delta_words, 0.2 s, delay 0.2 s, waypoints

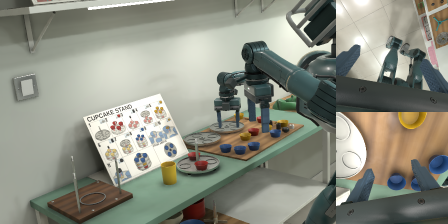R 216 583 1865, 0 100 0, 95 0 -31, 68. L 231 387 1231, 0 100 0, -12 0 99, 110. Base. Camera 689, -3 26 97, 99 10 0

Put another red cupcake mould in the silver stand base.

R right 48 down 3 away 42 ccw 1 L right 0 tipaway 0 B500500500
